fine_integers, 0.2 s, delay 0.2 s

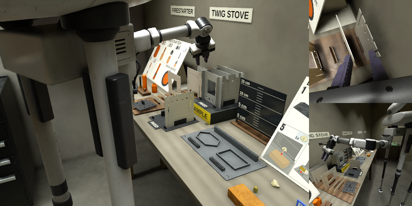R 946 158 208, 51 30 -81, 76 -59 26, 32. Base. Camera -136 -484 520, 68 62 -39, 65 -75 -4
94573,15845,20821,-26056,-14172,-9691,3179,0,0,0

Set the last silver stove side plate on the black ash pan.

99506,17123,18726,-24453,-16493,-9637,3179,0,-4,0
